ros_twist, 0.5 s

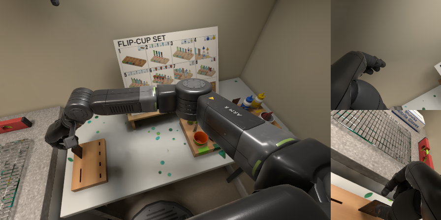R 402 230 117, 1 6 -100, 13 99 6, 8, tips 15 30 125, 16 63 125, 6 44 74, -10 40 66, -21 39 60. L 582 94 513, 0 0 -100, -100 0 0, 96, tips 15 12 123, 21 -106 124, 4 -106 125, -13 -107 122, -28 -104 102. Base. Head -17 50. Camera 71 -21 617, 61 -19 -77, -29 -96 0

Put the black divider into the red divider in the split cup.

right_twist: {linear: {x: 0.001, y: -0.002, z: -0.024}, angular: {x: 0.00, y: 0.00, z: 0.00}}
right_gripper: {position: 0.007}
right_thumb: {thumb_x: 0.000, thumb_y: 0.004, thumb_z: 0.000}
right_index: {index_x: 0.000, index_y: -0.004, index_z: 0.000}
right_middle: {middle_x: 0.000, middle_y: 0.000, middle_z: 0.000}
right_ring: {ring_x: 0.000, ring_y: 0.000, ring_z: 0.000}
right_little: {little_x: 0.000, little_y: 0.000, little_z: 0.000}
left_twist: {linear: {x: 0.000, y: 0.000, z: 0.000}, angular: {x: 0.00, y: 0.00, z: 0.00}}
left_gripper: {position: 0.096}
left_thumb: {thumb_x: 0.000, thumb_y: 0.000, thumb_z: 0.000}
left_index: {index_x: 0.000, index_y: 0.000, index_z: 0.000}
left_middle: {middle_x: 0.000, middle_y: 0.000, middle_z: 0.000}
left_ring: {ring_x: 0.000, ring_y: 0.000, ring_z: 0.000}
left_little: {little_x: 0.000, little_y: 0.000, little_z: 0.000}
cmd_vel: {linear: {x: 0.000, y: 0.000}, angular: {z: 0.000}}
head: {pan: 0.00, tilt: 0.00}
